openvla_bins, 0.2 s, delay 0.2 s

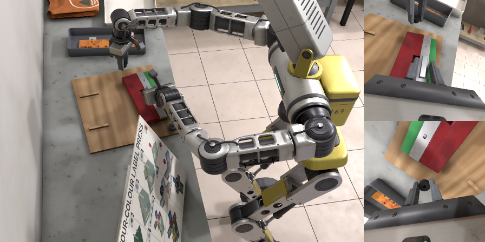R -222 -216 1801, -5 64 77, -35 71 -62, 26. L -112 -113 1735, -36 -20 91, 91 -28 30, 28. Base. Camera 1314, 5 -64 -77

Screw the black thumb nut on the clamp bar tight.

147 139 121 129 102 99 41 127 144 106 132 116 117 43 128 128 128
